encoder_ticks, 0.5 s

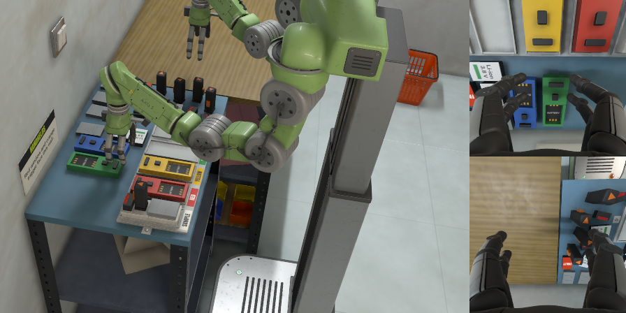R joints 40 -18 96 34 121 147 -9, 402 -466 166, 0 0 -100, 0 100 0, 126, tips 18 -74 147, 18 74 147, -18 74 147, -18 -74 147. L joints -22 9 48 49 52 -137 -17, 535 15 71, -1 1 -100, 2 100 1, 68, tips 18 42 146, 18 -42 146, -18 -42 146, -18 42 146. Torso joints 759. Base. Camera 127 1242 1226, 5 -74 -67, -99 -14 9
2502,1844,3145,2432,3423,3717,1945,126,18,-74,147,18,74,147,-18,74,147,-18,-74,147,1798,2154,2599,2606,2638,486,1850,68,18,42,146,18,-42,146,-18,-42,146,-18,42,146,759,0,0,2048

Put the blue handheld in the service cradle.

2503,1839,3149,2432,3422,3718,1943,126,18,-74,147,18,74,147,-18,74,147,-18,-74,147,1768,2489,2322,2423,2497,708,1728,69,18,42,146,18,-43,146,-18,-42,146,-18,43,146,759,0,0,2048
